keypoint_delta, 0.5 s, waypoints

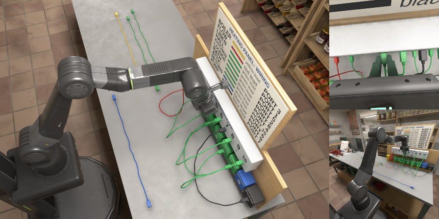R 180 953 580, 38 91 13, 33 0 -94, 13. Base. Camera 1178, 0 85 52, 100 0 0

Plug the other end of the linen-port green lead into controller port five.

R500501500495499515506499484 B501500500
